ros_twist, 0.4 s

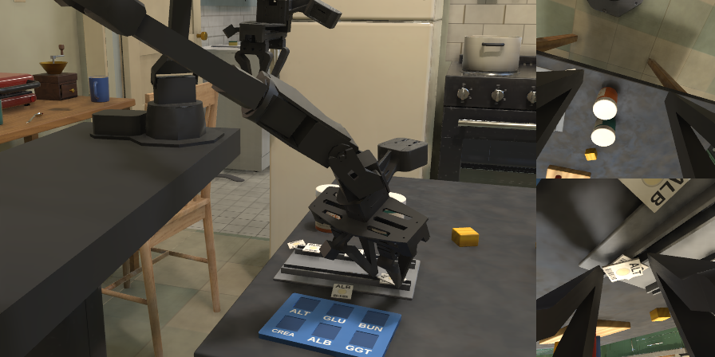R 541 -111 25, 31 40 -86, -78 62 1, 37. L 336 116 217, -5 1 -100, 7 100 1, 66. Camera 533 -812 338, -19 94 -27, 98 20 0

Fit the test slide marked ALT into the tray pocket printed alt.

right_twist: {linear: {x: 0.001, y: -0.006, z: -0.001}, angular: {x: -0.03, y: 0.01, z: -0.02}}
right_gripper: {position: 0.037}
left_twist: {linear: {x: 0.000, y: 0.000, z: 0.000}, angular: {x: 0.00, y: 0.00, z: 0.00}}
left_gripper: {position: 0.066}
